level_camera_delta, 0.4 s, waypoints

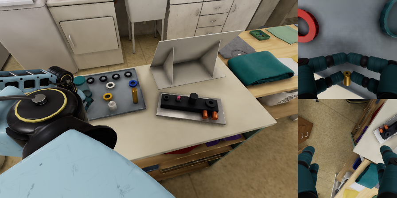R 477 110 133, 0 100 0, -69 0 72, 112, tips 19 -66 131, 19 66 131, -19 66 131, -19 -66 131. L -322 583 383, 0 100 0, 62 0 78, 0, tips 18 6 108, 19 -7 108, -19 -13 108, -19 12 108. Base. Head 46 52. Camera 598, 0 79 61, 100 0 0

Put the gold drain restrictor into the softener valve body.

R500500500500500500500 L507405501500546500500t500499499i500501499m500503498r500497498 B500500500 E500500
